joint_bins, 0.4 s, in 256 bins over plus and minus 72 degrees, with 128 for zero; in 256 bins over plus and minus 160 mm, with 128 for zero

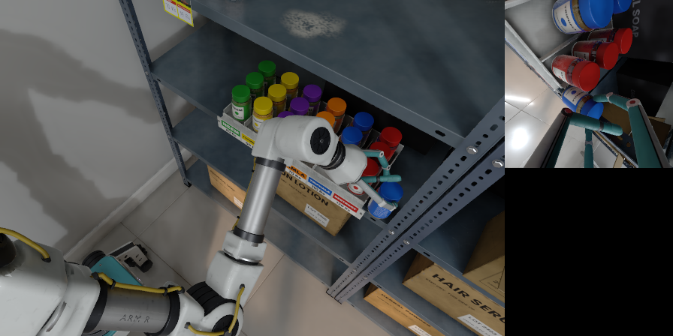R joints 27 32 -11 104 -1 -95 69, 653 -519 893, 48 -51 -71, 28 -67 68, 65, tips 0 54 154, 15 8 200, -40 23 200. Torso joints 316. Base. Camera 183 -520 1573, 40 33 -85, 63 -77 0

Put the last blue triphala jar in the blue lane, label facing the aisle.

100 140 149 157 159 142 103 73 128 128 128 128 128 128 128 128 128 128 128 128 128
